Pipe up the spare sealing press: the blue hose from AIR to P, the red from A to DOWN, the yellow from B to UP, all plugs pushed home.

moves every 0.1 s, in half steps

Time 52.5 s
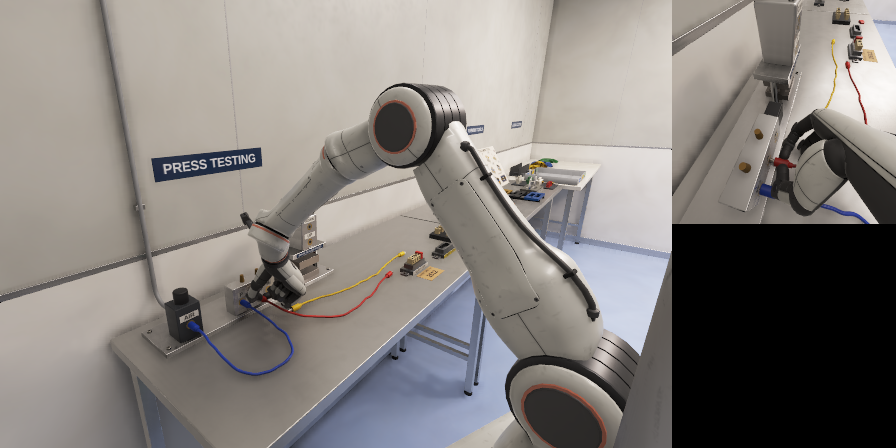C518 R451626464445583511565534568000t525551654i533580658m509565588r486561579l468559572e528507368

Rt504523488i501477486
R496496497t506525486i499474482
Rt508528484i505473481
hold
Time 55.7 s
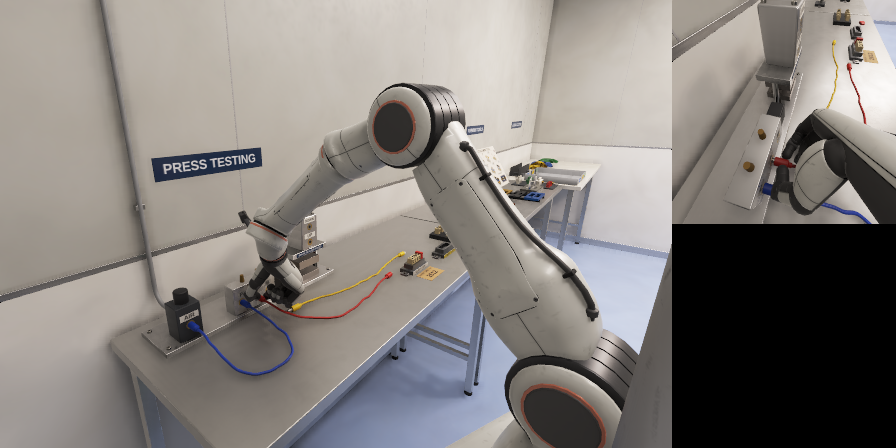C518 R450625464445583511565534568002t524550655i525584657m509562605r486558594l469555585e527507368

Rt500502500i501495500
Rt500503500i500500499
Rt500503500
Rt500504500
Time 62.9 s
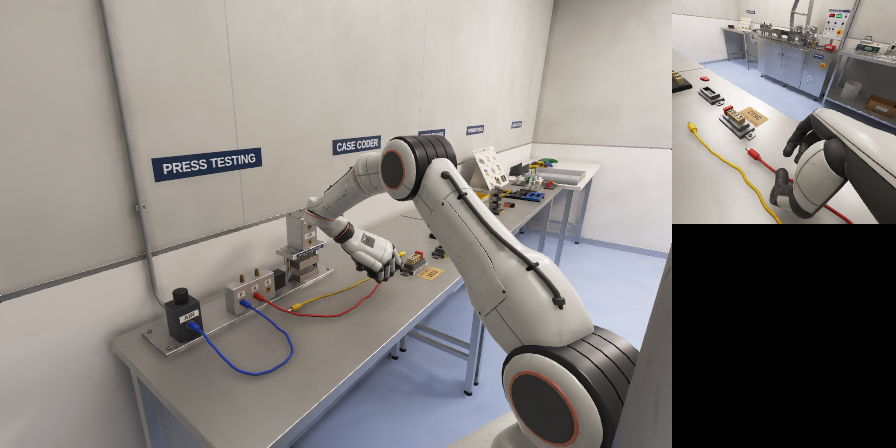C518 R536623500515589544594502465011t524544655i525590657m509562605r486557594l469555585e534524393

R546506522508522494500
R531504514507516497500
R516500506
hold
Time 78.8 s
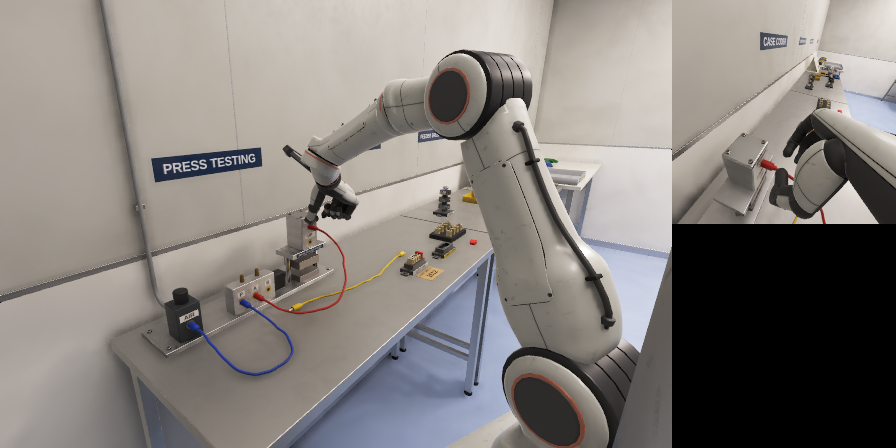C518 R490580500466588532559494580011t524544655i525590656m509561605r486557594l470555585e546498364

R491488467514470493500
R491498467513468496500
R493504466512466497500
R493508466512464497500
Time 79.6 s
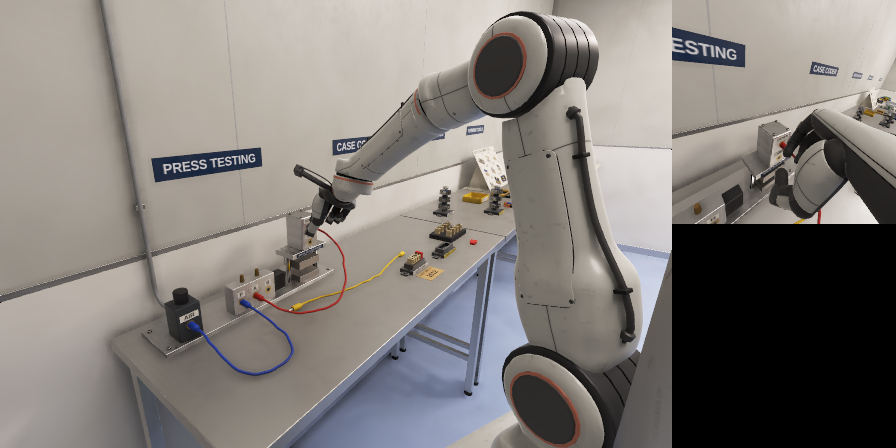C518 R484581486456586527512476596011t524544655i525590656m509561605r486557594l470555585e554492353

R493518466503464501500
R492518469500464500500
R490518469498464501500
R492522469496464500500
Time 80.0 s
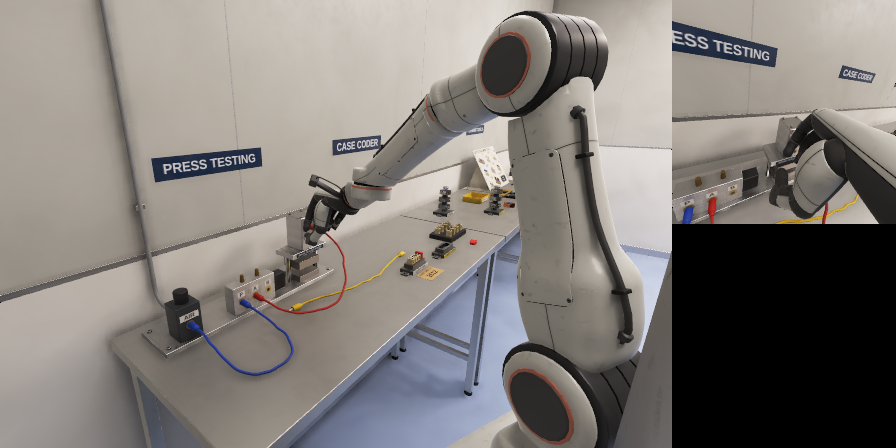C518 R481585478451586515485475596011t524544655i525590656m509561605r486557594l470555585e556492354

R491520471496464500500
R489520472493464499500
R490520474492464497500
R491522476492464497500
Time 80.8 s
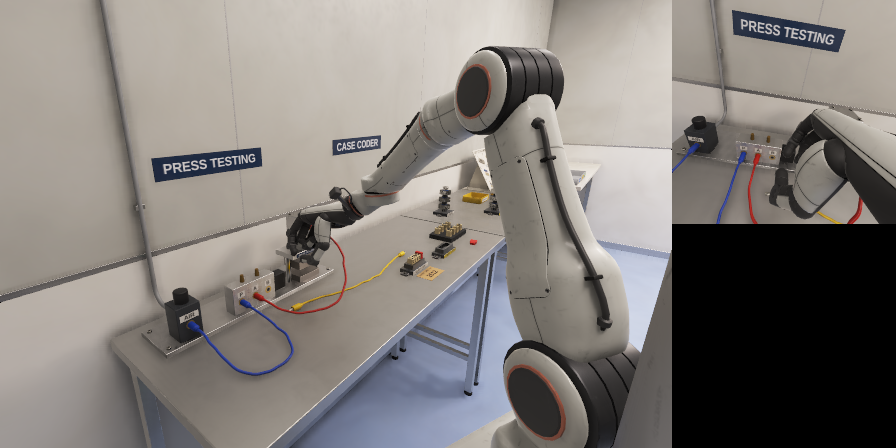C518 R476596465456588482440486579011t524544655i525590656m509561605r486557594l470555585e554498368

R504568500487474491500
R515574513487486495500
R522570523490498498500
R523558525493504499500
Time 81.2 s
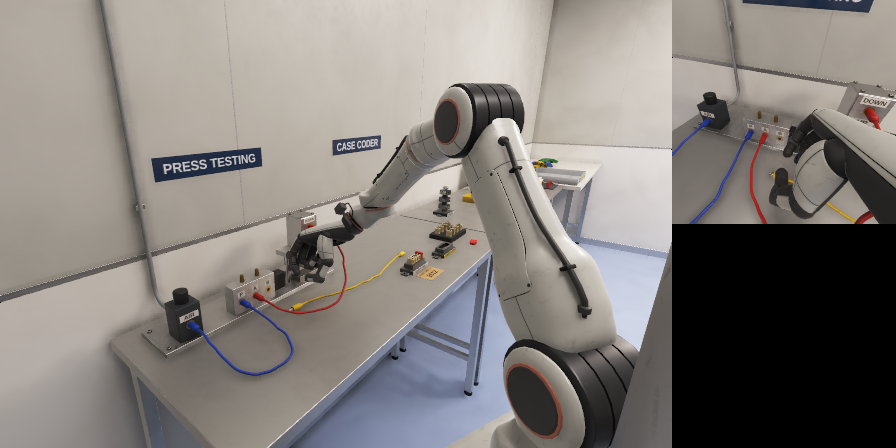C518 R479613467465587466428497569011t524544655i525590656m509561605r486557594l470555585e552507382

R518542520495504498500
R512524512
R504506503500502500500
R501498497
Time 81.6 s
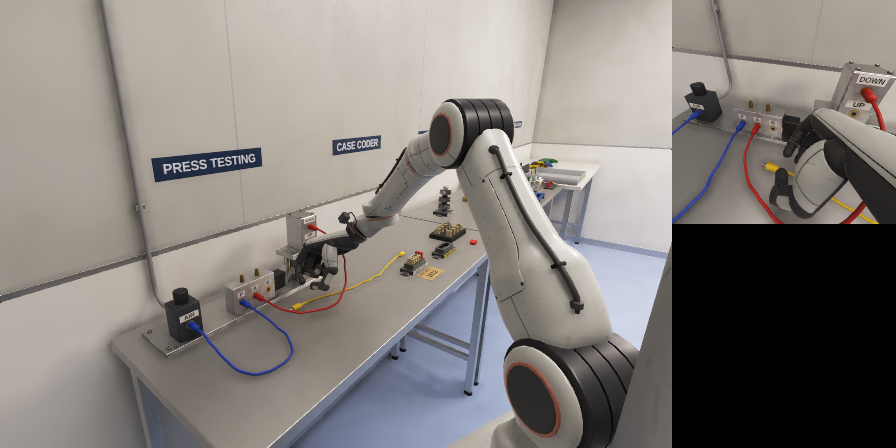C518 R482619469465586464429500571011t524544655i525590656m509561605r486557594l470555585e552511387

hold
hold
R489514496t500498500i500502500
R476532492
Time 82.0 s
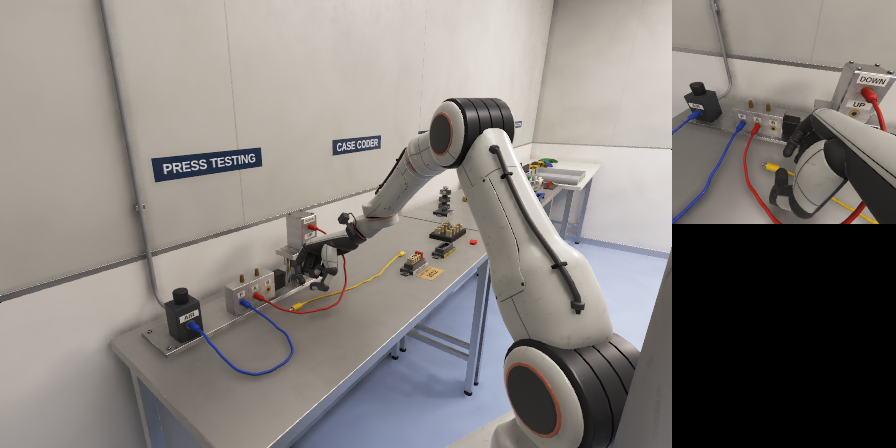C518 R481620469464587465429500571011t524543655i525590656m509561605r486557594l470555585e552511387

R468546489
R471546490
R479546492502502499500
R489542496
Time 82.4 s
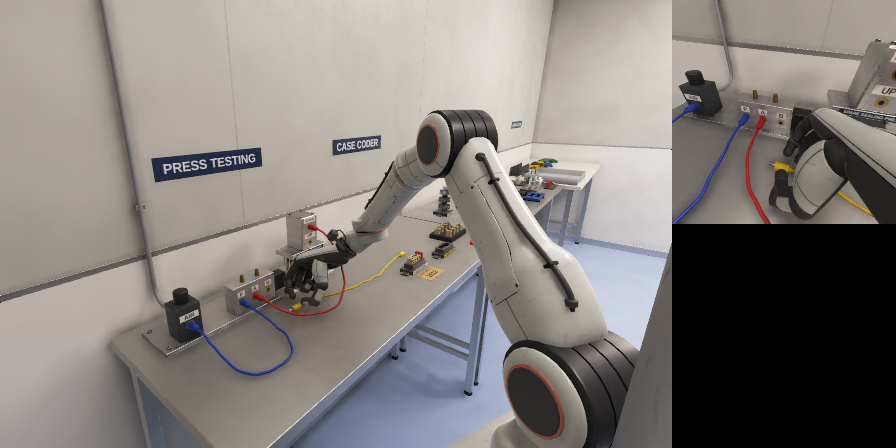C518 R474630467465587465429500571013t524542655i525592656m509562605r486557594l470555585e548515390

R496536497
R499524498
R501512497
Ri499500501
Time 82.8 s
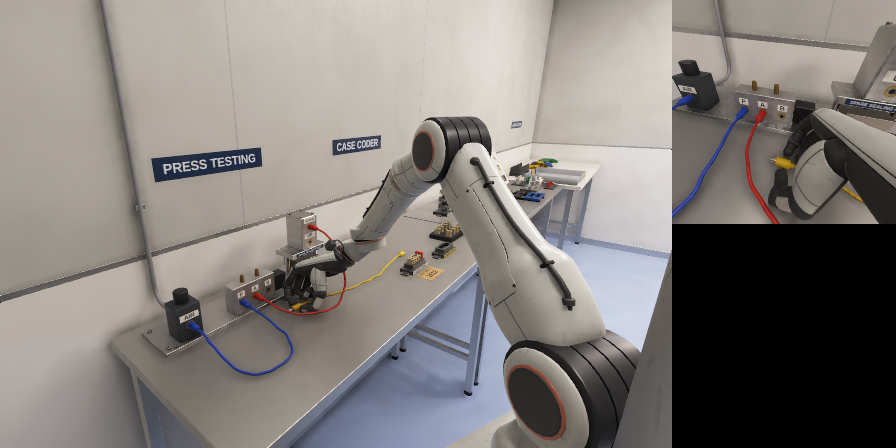C518 R474635467465587465430500571013t525542654i525591656m509562605r486557594l470555585e547517392

hold
hold
Ri499501501
Rt499505501i500496501
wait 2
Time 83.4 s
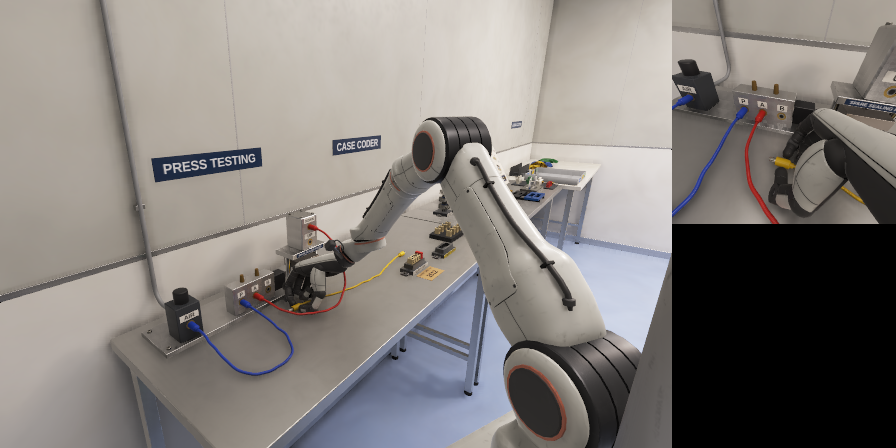C518 R474635468465587466430500571008t526545654i525587656m509562605r486557594l470555585e547518392

Rt498503500i500496501
Ri500496501
Ri500496501
Rt499503501i501496501
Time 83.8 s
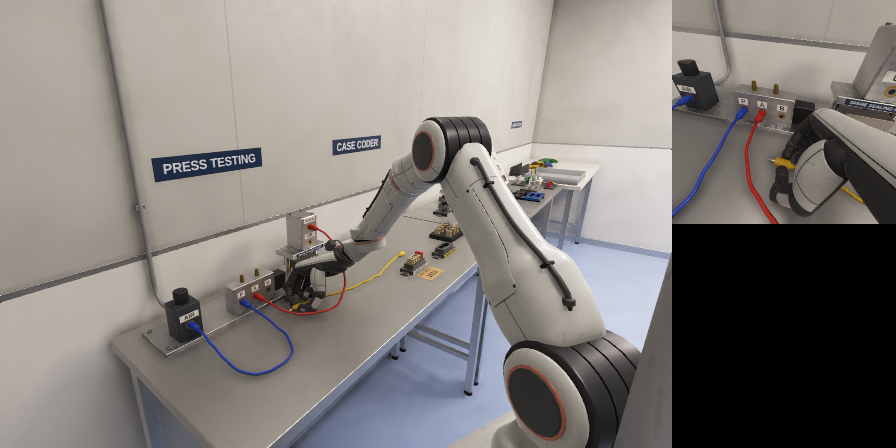C518 R474635468465587466430500571003t525547654i526583656m509562605r486557594l470555585e547518392

Rt499503501i501496501
Rt499499500i500501500
Rt500509496i501491495m500500498r500500498l500500498
Rt501520490i503481489m500500495r500500496l501500496
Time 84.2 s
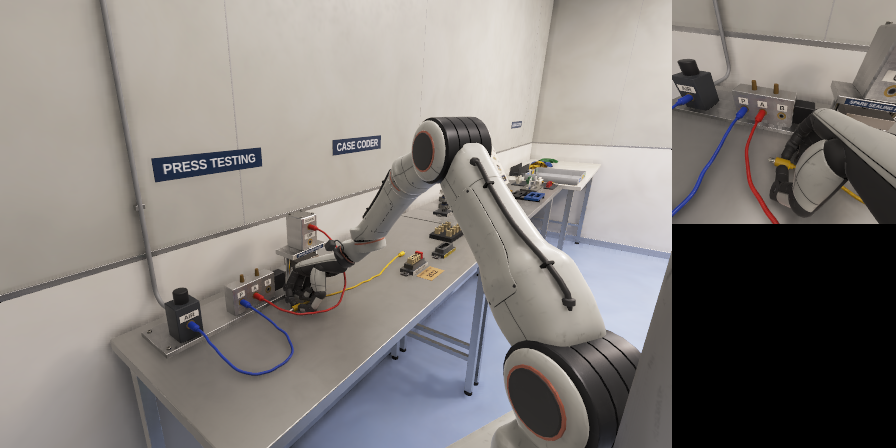C518 R474635468465587466430500571001t526549653i526580655m509562604r486557593l470555583e547518392

Rt502528486i505475484r500500496
Rm500500495r500500496l501501496
Rt502528486i501475484m500500496r500500496l501501496
Rt503527486i504475485m500500496r500500496
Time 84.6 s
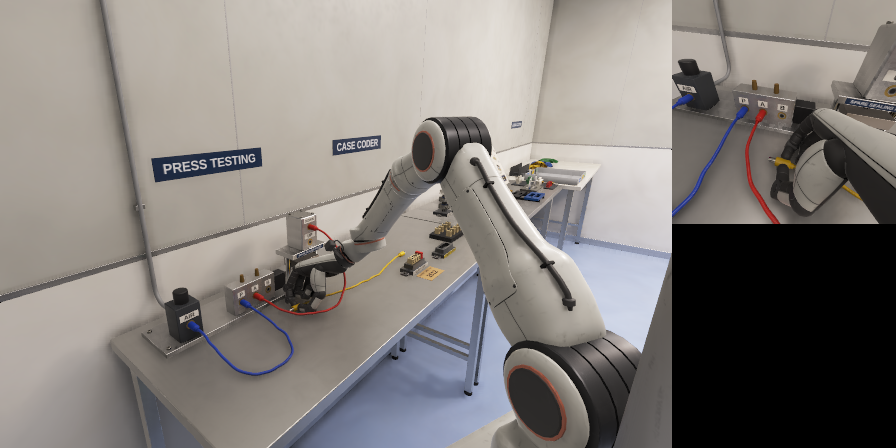C518 R474635467465587466430500571000t525550653i527579655m509562598r486557588l470556579e547518392

Rm500500496r500501496l500501497
Rm500500496r500501496l500501497
Rm500500496r499501496l500501497
R501496497m500501496r499501496l500501497
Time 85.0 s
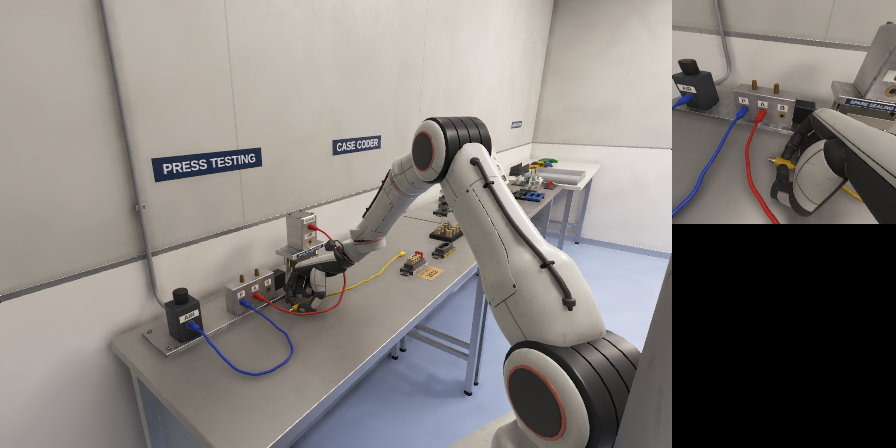C518 R474635467465587466430500571000t525550653i526579655m509562592r486558583l470558574e547518392

R500482496499504503500
R502474495497510504500i505476485m500502498r500502498l500501498
R502470495497516504500t503523488i504479488m500501497r500502498l500501498
R502474495497524504500t503519491i504483491m500501496r500501497l500501498
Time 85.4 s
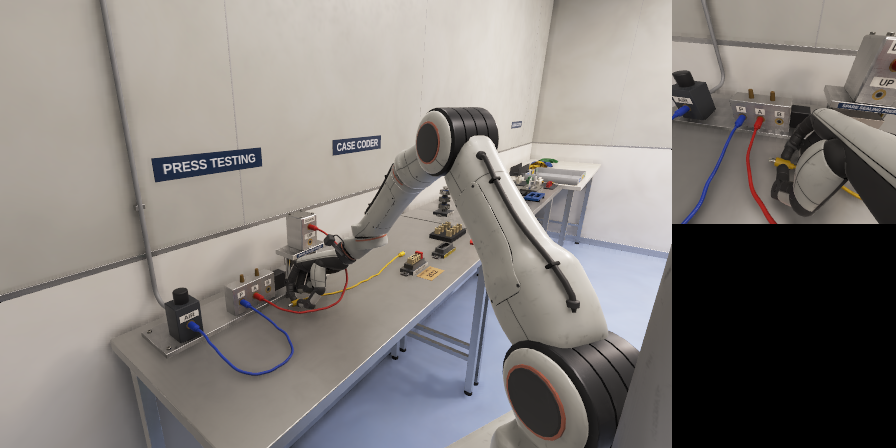C518 R474631467460586467437500577000t525550654i527579656m509564588r486560580l469559572e548514389

R501480493496528502500t502516492i502485492m500501497r499502498l500501498
R501484493496532502500t503519490i504482490m500501500l500501500
R498484492495534503500t503522488i504480487l500500501
R500486491496536502500t504525486i505477485m500500502
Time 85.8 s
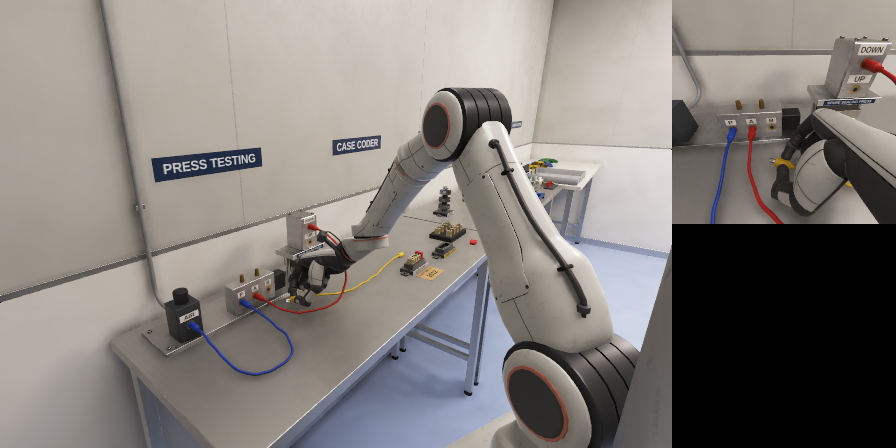C518 R473628466452584474455502589001t525550654i526579656m509565587r485561578l468560571e548508381

R500486491496536500500t504528484i505475483r500501500
R497488490496536500500
R497490493497536499500i505475484
R497492490496536497500
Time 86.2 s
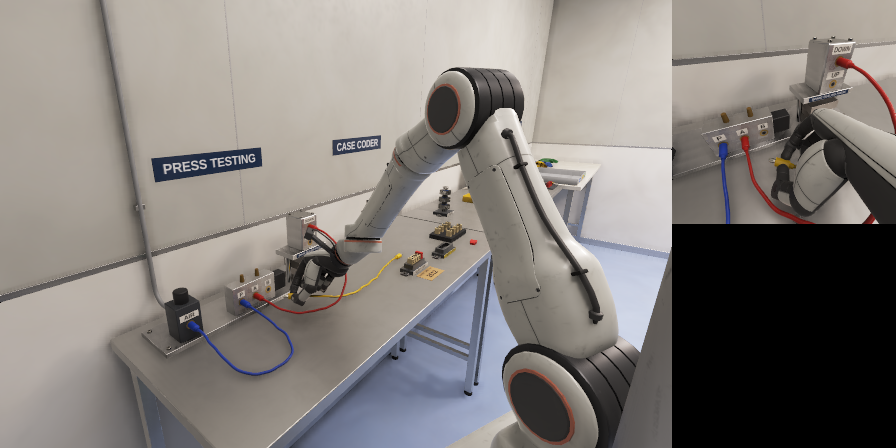C518 R472625465446583487485505599000t525550654i526579656m509565589r486561579l468560571e547502373

R497490490494536496500
R497490490494536496500
R497492493494534496500
R496494491492534497500
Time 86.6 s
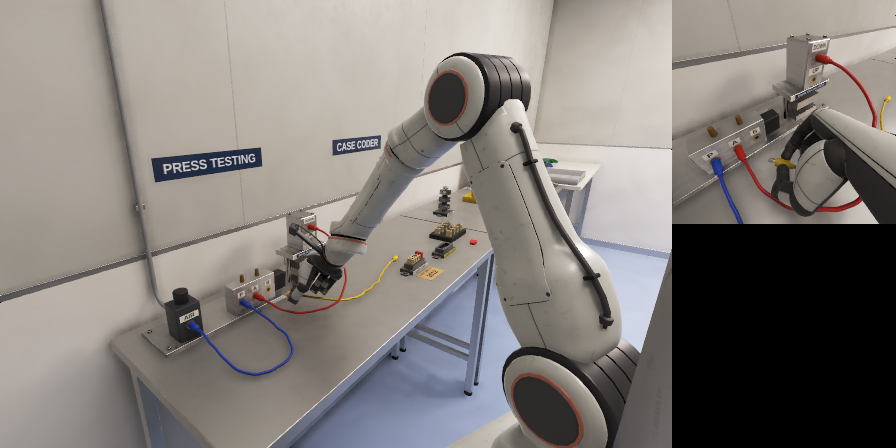C518 R472624464446584497512511599000t525551654i526579656m509565589r486561579l468560571e545499367

R494494492490534498500
R493494495490534498500
R494494496490534498500
R492496497488534497500
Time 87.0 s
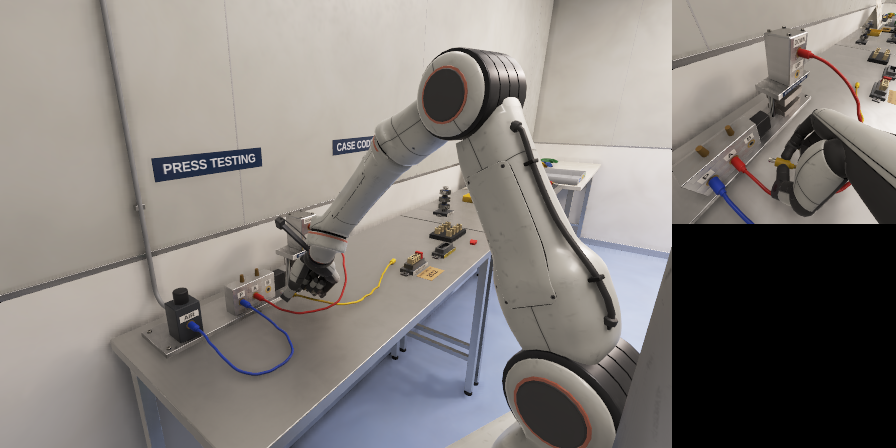C518 R470623463447584505537518591000t525551654i526579656m509565589r486561579l468560571e542498363

R490498498486534498500
R489500501485532501500
R488500503486530502500
R486504507486526502500
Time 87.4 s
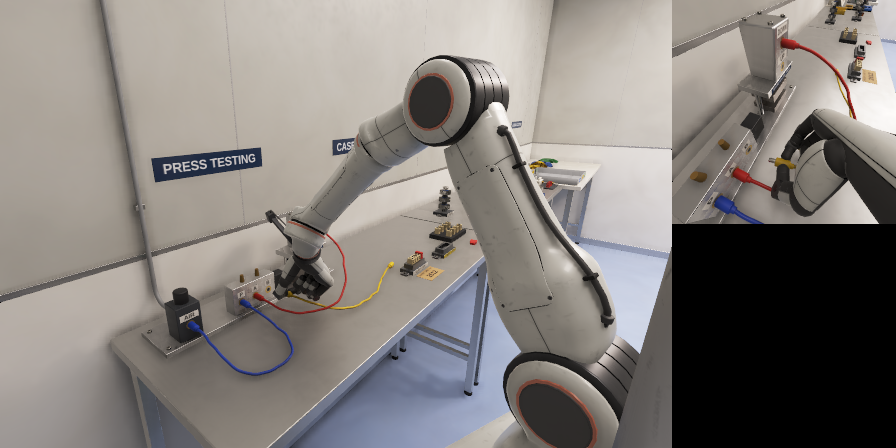C518 R468623464448585508557528577000t525551654i526579656m509565589r486561579l468560571e538500364

R483508510486522502500
R476514516490516503500
R474516519496508500500
R483512515
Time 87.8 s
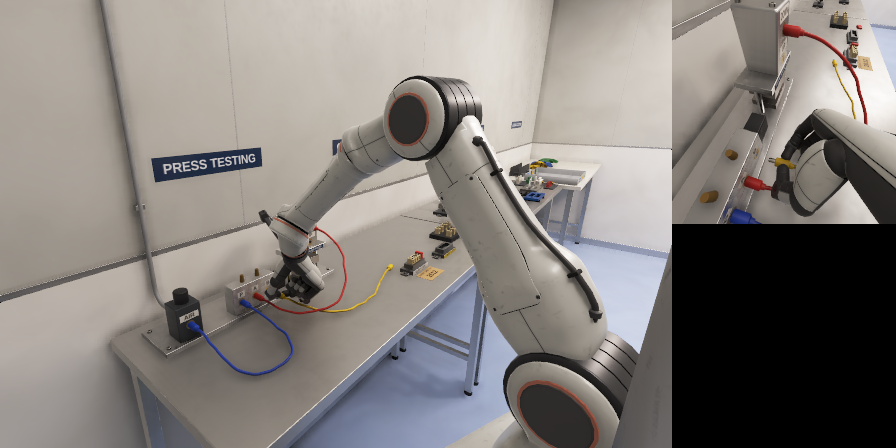C518 R462627468448585508565533568000t525551654i526579656m509565589r486561579l468560571e533505369

Rt505525486i505478486
R503498501501500502500t505521489i504482490m500500499
Rt504517491i503485492m500500498r500501498l501501499
Rt503513494i502489495
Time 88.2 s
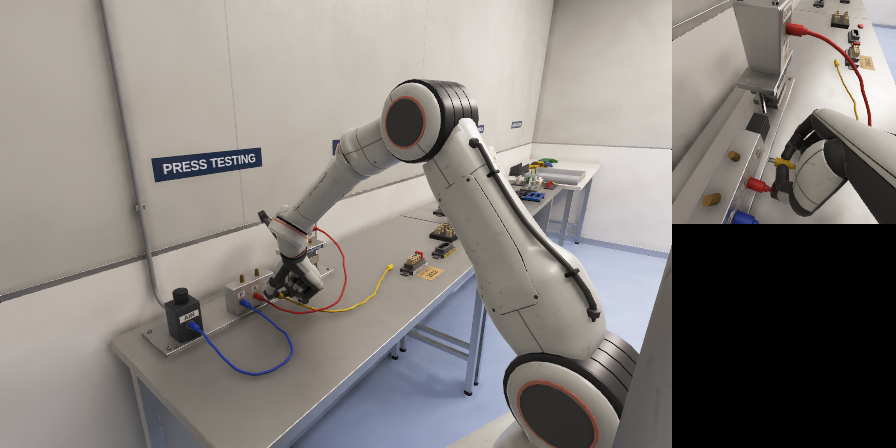C518 R462627468447585508564534569001t525550654i526579656m509565587r486562578l468560571e532506370

R497496504501502502500m499500500r500500499l501500500
R491492513502504504500m500500501r500500501
R487492515
R488494512
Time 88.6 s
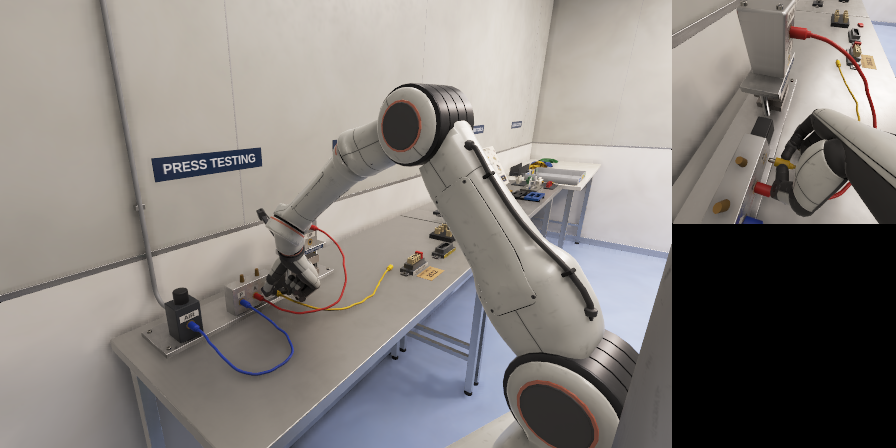C518 R460626471446584509565534568001t526550654i526580657m509565588r486562579l469560571e531507371

R489496510
R489496510
R494498505
Ri503488493m500499501l501499501
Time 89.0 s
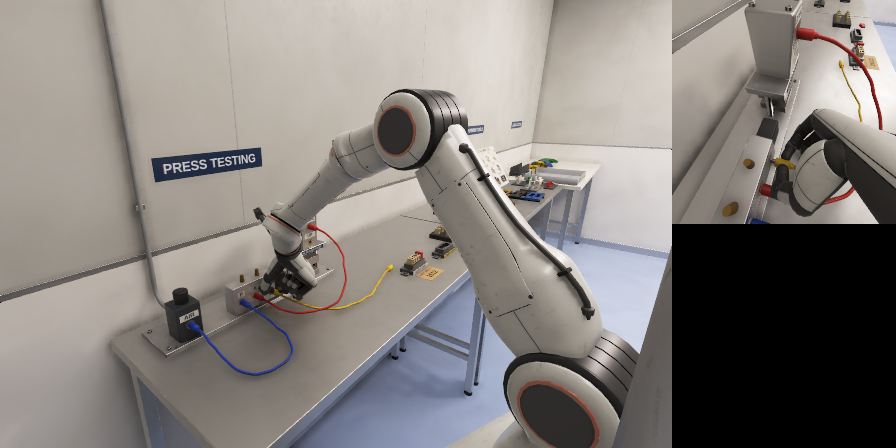C518 R458626472446584509565534568001t525550654i526580657m509565588r486562579l469560571e530508372

Rt503517492i503485491r499499500
Rt504520490i504482489
Rt504524487i504479486
R493496503t504526485i505476484
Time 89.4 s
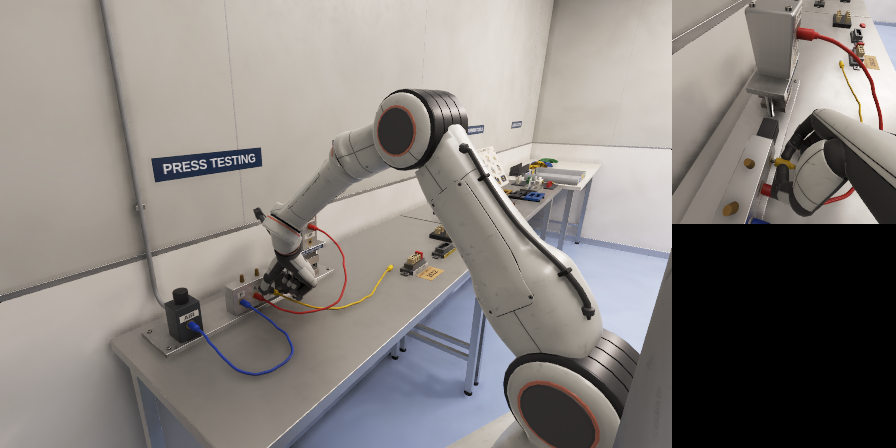C518 R458626472446584509565534568000t525550654i526579656m509564589r485561579l469559572e530508372

R488496508t505528484i506475484
R483496510
R483494510
R481494511503500501500
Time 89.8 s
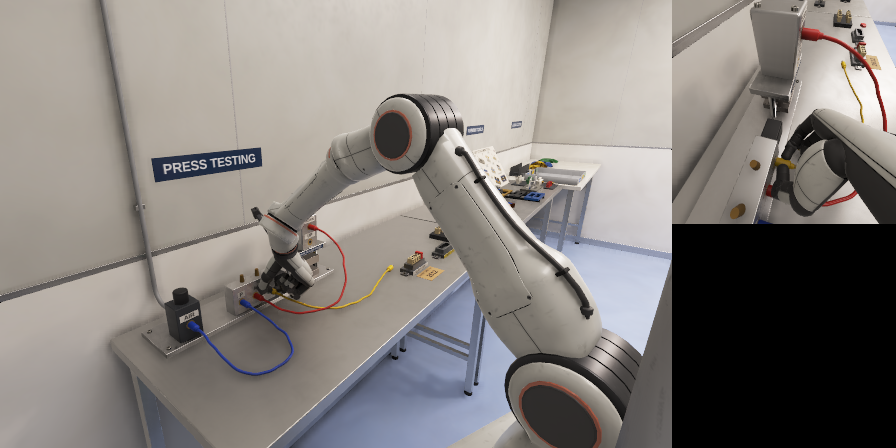C518 R456626474446584509566534567000t525551654i526580656m509564589r485561579l469559572e528510373

R480494509t504527485i506474483
hold
R484494508
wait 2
R493496503
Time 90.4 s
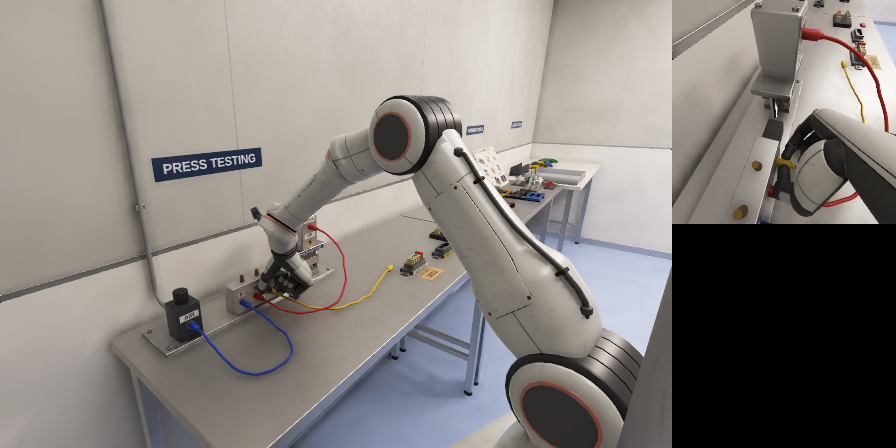C518 R455626474446584510566534567000t523551653i526580656m509564589r485561579l469559572e528510373

R500496500
R505498496
R506498495
R506498495
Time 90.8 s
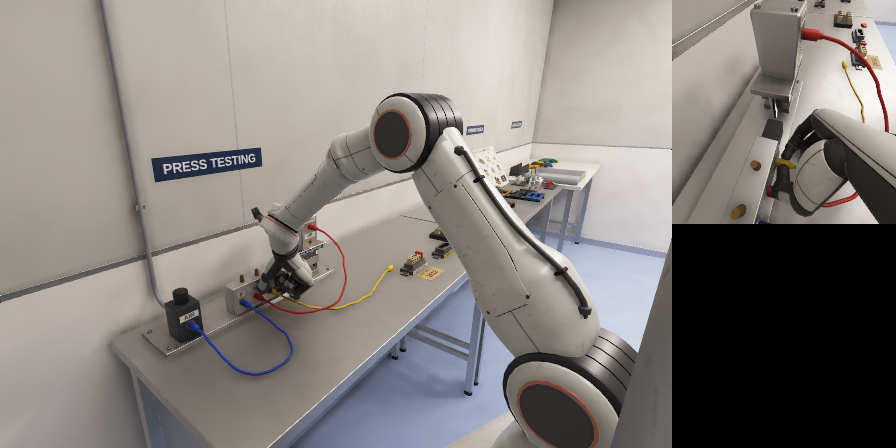C518 R456626474446583510565534568000t524551654i526579656m509564589r485561579l469559572e529510373

hold
hold
R505498496t502514493i503486493
Rt499500500i500499500l500500501
R503498496t500499500i500501500l500500501
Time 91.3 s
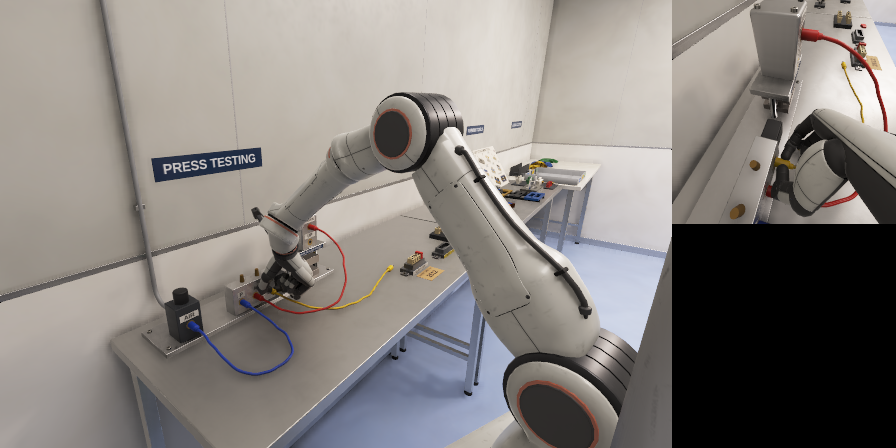C518 R456626474446584510565534568001t525549654i526581657m509564589r485561579l468559572e529509373

Rt500498500i499501500l501500500
Rt500498499i500501499l501500500
Rt500498499i500502499
Rt500494500i499508499m500499506r500498505l501498503
Rt500495501i499509500m500499508l501496505
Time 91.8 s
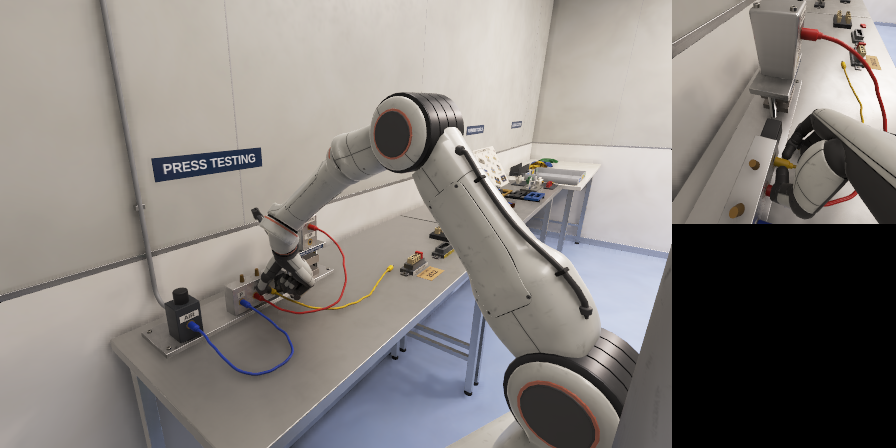C518 R456626473446584510565534568007t525546654i526585656m509563590r485560580l469559573e529509373

Rt500498501i499506501m499501510r501496506l501498507
Ri500501501m499500509r501499508l501499504
Rm500499507r500499506l501500503
Rm500500503r500500506l501500502
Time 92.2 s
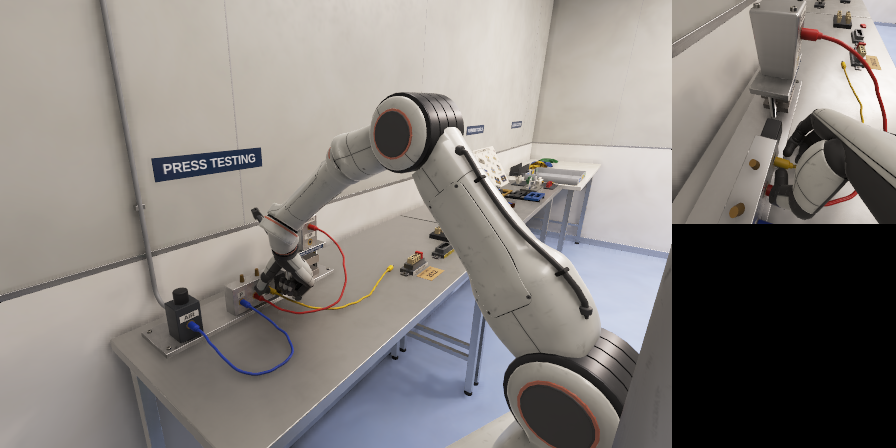C518 R456626473446584510565534568011t525544655i525591657m509562602r486557590l469556580e529509373

Rm500500503l501500502
Rr500500503l501500502
R510494493m500499502l500500503
R519488484
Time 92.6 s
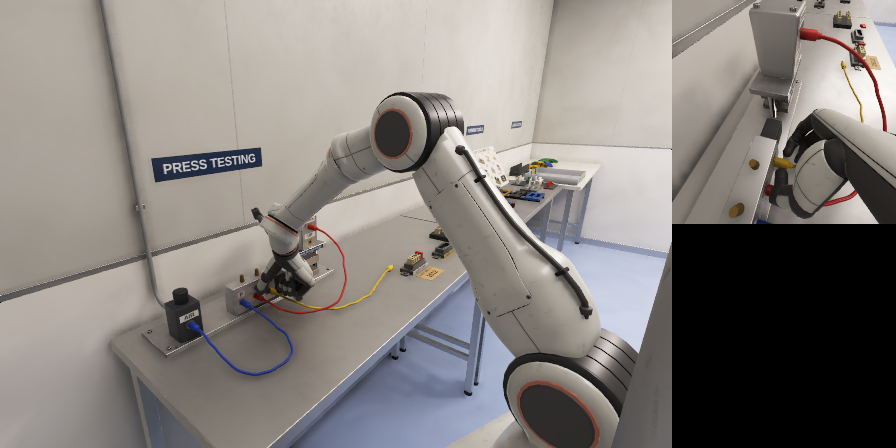C518 R457626473446584510565534568011t525544655i525590657m509562605r486557594l470556583e529509372

R525474479l500500502
R527456478
R529436477
R531422476
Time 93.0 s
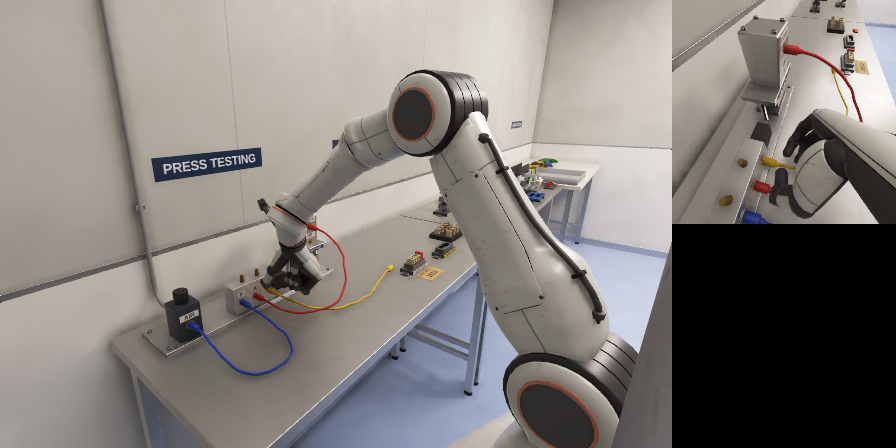C518 R462617468446584511565534568011t525544655i525590657m509562605r486557594l469556584e535502366

R537414476499502498500
R550412474499506498500
R563420474499512498500
R575430480499518498500
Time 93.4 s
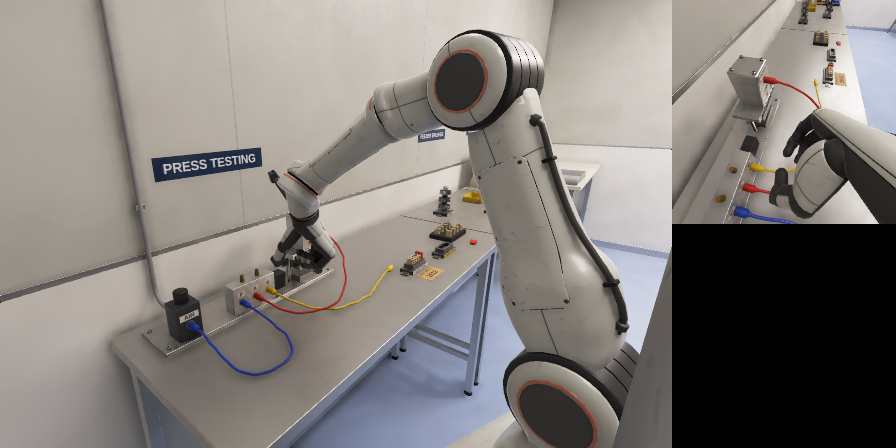C518 R472599463447584514569533564011t525544655i525590657m509562605r486557594l469556584e545494355

R585440488498524496500
R592450494498530496500
R591460501497532495500
R586472508497534493500
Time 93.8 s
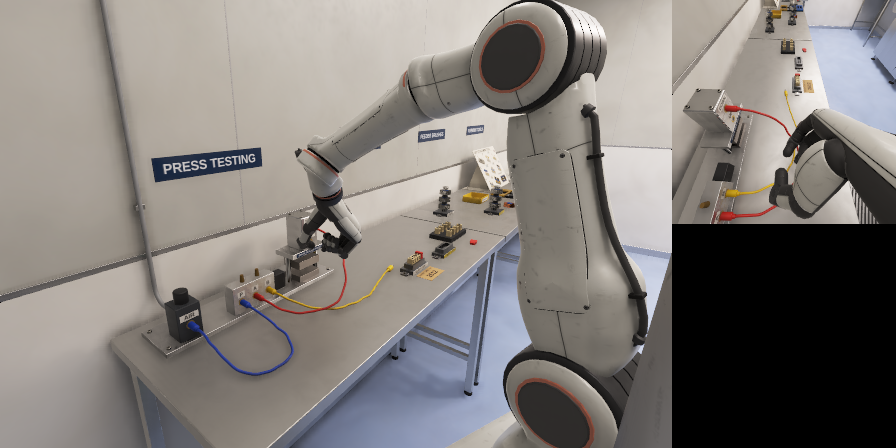C518 R489589462452585522580532551011t525544655i525590657m509562605r486557594l469556584e553490347

R582484514496536491500
R576492519497538490500
R572498521497538490500
R568502521497536490500
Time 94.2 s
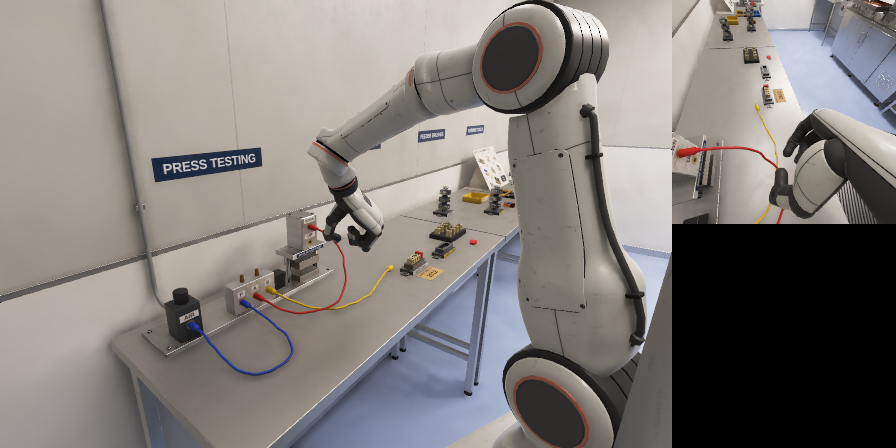C518 R507586466464588532592528527011t525544655i525590657m509562605r486557594l469556584e553491349

R567506524497536490500
R563506525499536489500
R563508525499538489500
R559512525499538489500
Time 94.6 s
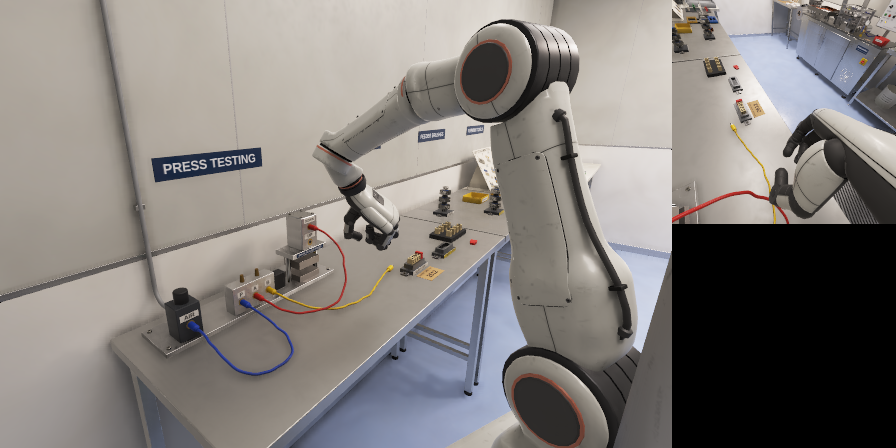C518 R523587472481590538598521498011t525544655i525590657m509562605r486557594l469556584e551493357

R556518529501536488500
R551524533501536488500
R548532535501534488500
R542540537501534488500
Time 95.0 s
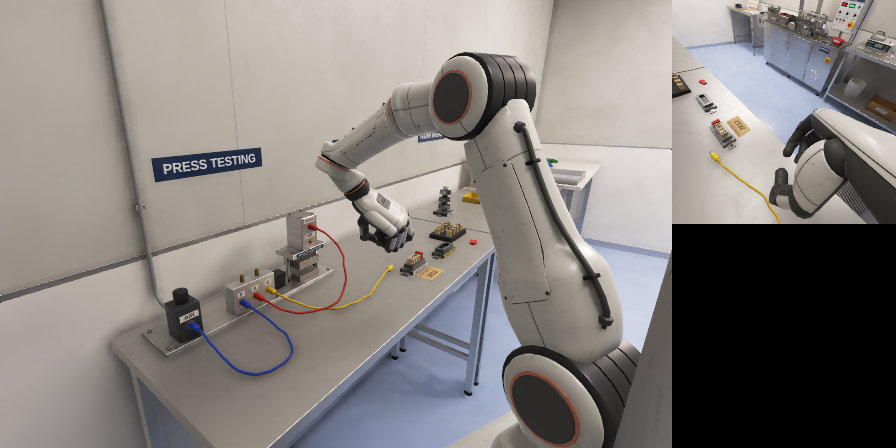C518 R535593479499591541595513472011t525544655i525590657m509562605r486557594l469556584e546500369

R534546539503532488500
R528548540504530489500
R523548538505526491500
R516544534504520494500
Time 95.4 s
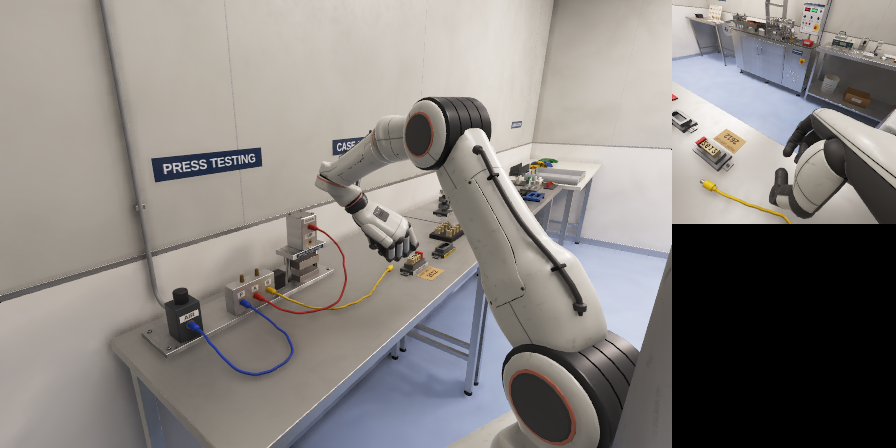C518 R542602487514590541588507453011t525544655i525590657m509562605r486557594l469556584e541512384

R509532523505512496500
R504514509
R502498499502500499500
R501496497
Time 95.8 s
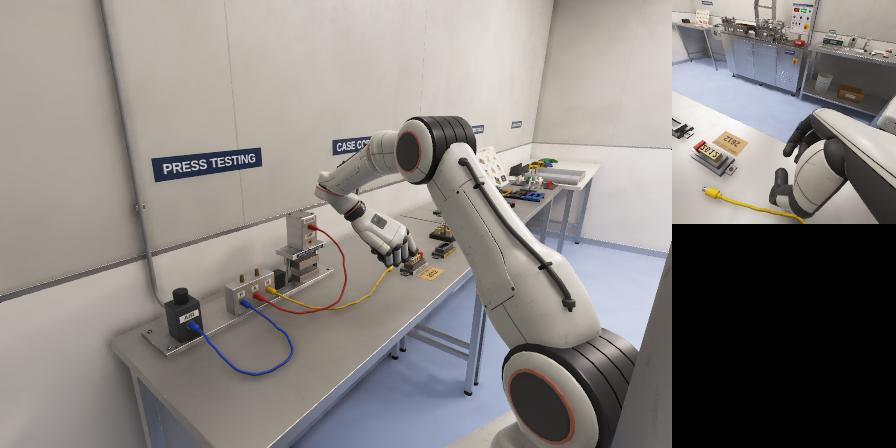C518 R544607491520589541584505446011t525544655i525590657m509562605r486557594l469556584e540517389

hold
B503497500
B512489500
B525478500
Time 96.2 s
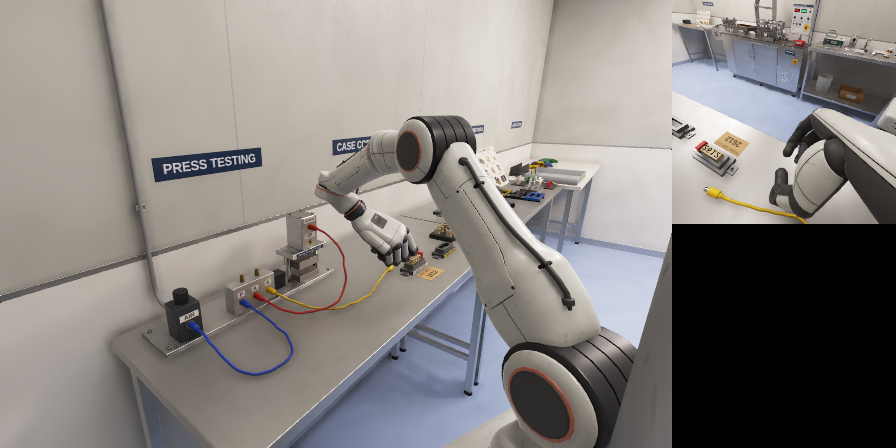C518 R544607492520589541584506447011t525544655i525590657m509562605r486557594l469556584e540517391

B533470499
B536468499
B532471500
B522480500
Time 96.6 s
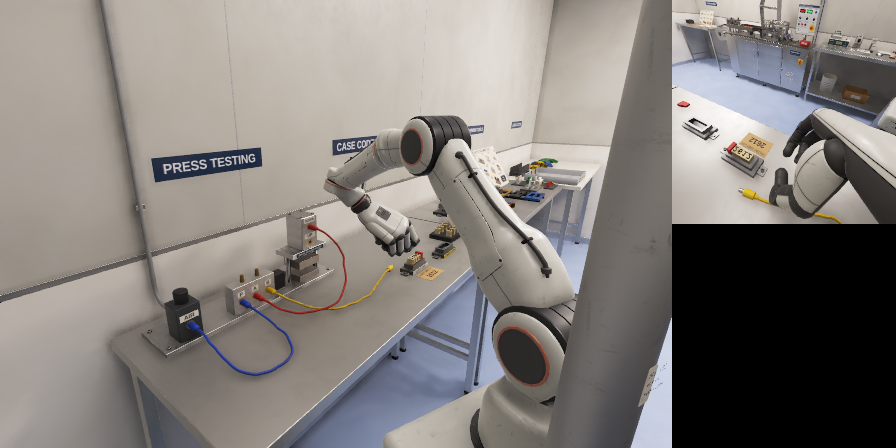C518 R550608513520589541584505447011t525544655i525590657m509562605r486557594l469556584e546517410

hold
hold
hold
hold
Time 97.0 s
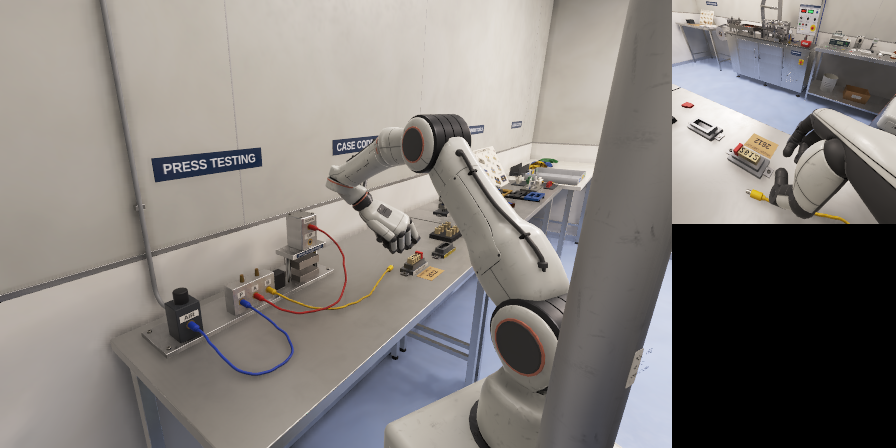C518 R551607515520589541584506447011t525544655i525590657m509562605r486557594l469556584e547517412

hold
hold
hold
hold
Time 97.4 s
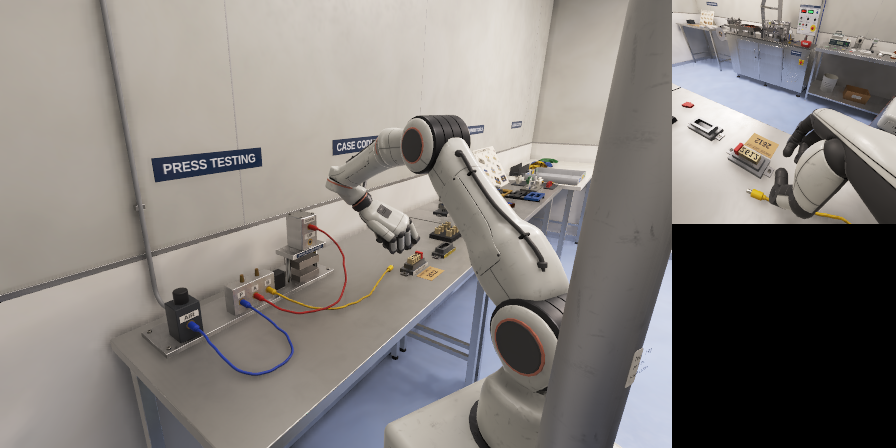C518 R551607515520589541584505447011t525544655i525590657m509562605r486557594l469556584e546517413

R500522500497500499500
R498544501494500496500
R498556501491500495500
R498548501494498496500
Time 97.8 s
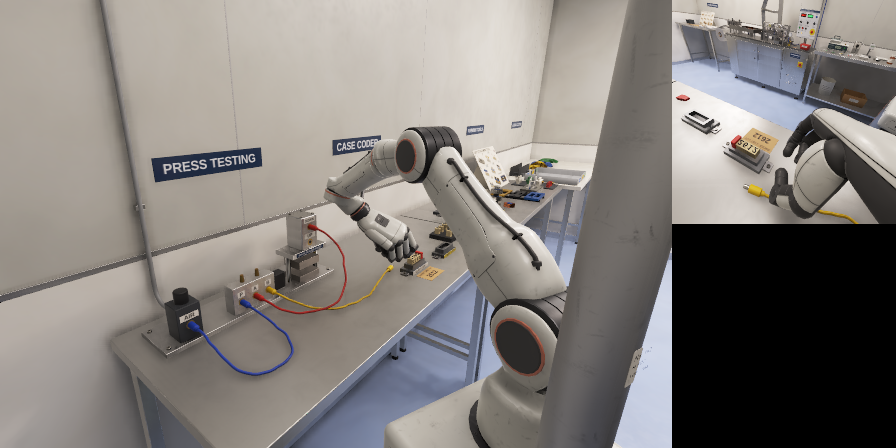C518 R550617515522590536584501446011t525544655i525590657m509562605r486557594l469556584e545522417

R500530500
R500508500500500500500
hold
hold
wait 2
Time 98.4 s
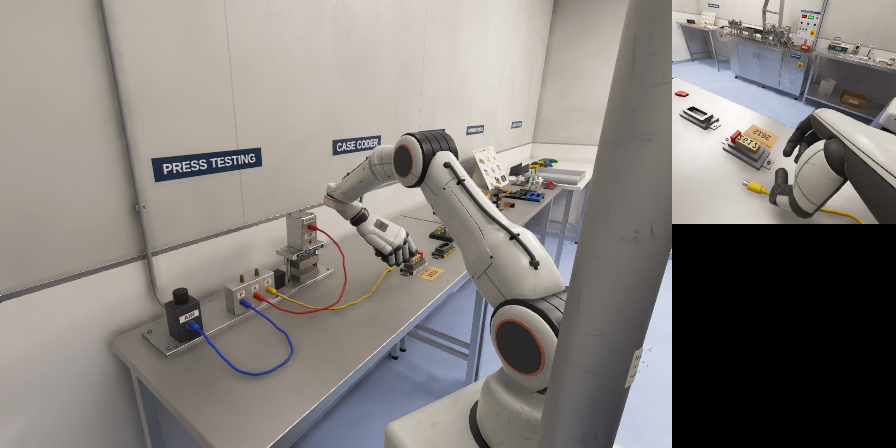C518 R550619515523591536585500447011t525544655i525590657m509562605r486557594l469556584e544525418

R499510516496500502500t500498500i500501500
R494524534494500505500
R492538548492500506500
R490540549492498506500i499501500
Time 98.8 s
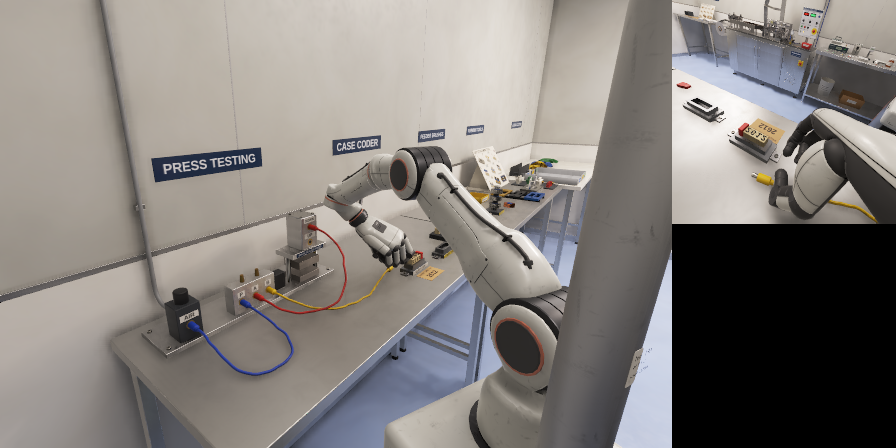C518 R549624522520593532584500446013t525542655i525591657m509562605r486557594l469556584e543534424

R493542537494498505500
R498542523
R499536512
R499528503
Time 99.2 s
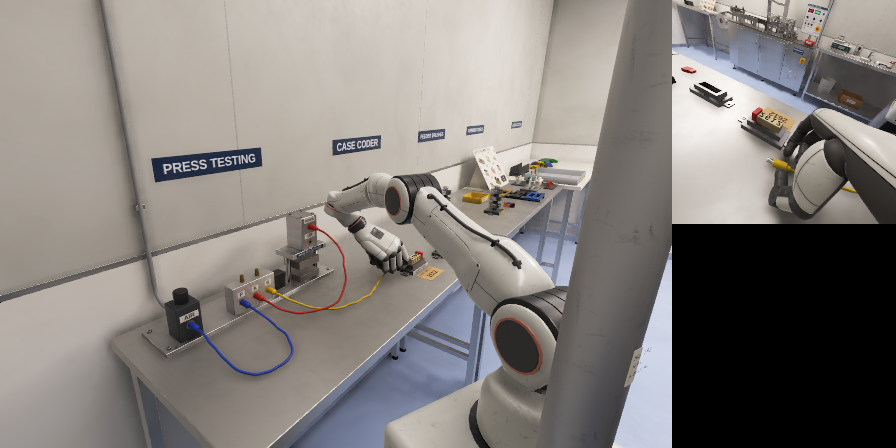C518 R548634527518594528585500447013t525542655i524592657m509562605r486557594l469556584e542547430

R500514500
hold
hold
Rt500503500i501497500
Rt500505500i501495500
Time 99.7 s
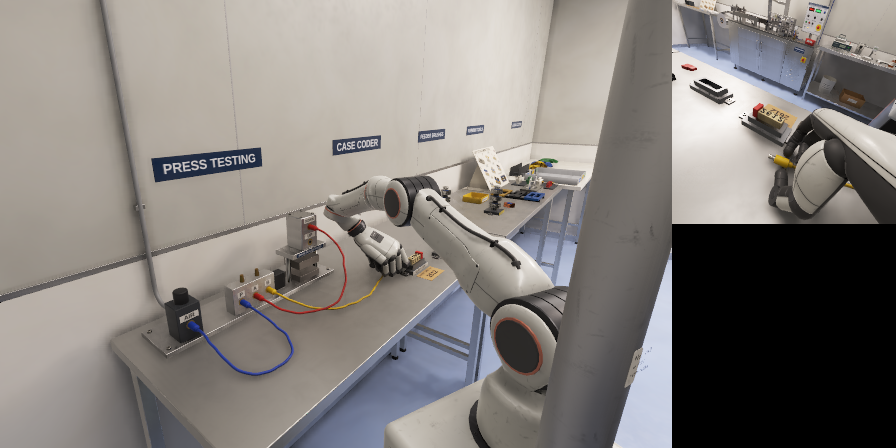C518 R547635528518594529585500447012t525542655i525591657m509561605r486557594l469556584e542548430

Rt500505500
Ri500495500
Rt500502500i500495500
Ri500495500
